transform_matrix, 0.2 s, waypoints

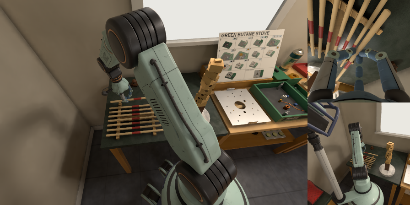R 462 -152 86, -14 -9 -98, 70 -71 -4, 5, tips 0 -15 146, 6 5 143, -6 5 143. Base. Head -52 51. Camera 23 150 682, 39 -49 -78, -79 -62 0
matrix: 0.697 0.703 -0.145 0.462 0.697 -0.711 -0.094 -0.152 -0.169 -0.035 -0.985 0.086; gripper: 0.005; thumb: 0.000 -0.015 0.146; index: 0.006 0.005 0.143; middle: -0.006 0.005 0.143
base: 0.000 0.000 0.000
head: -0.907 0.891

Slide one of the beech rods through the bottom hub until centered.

matrix: 0.690 0.700 -0.183 0.420 0.703 -0.709 -0.059 -0.148 -0.171 -0.088 -0.981 0.107; gripper: 0.000; thumb: 0.000 0.002 0.137; index: -0.007 -0.004 0.134; middle: 0.007 -0.004 0.133
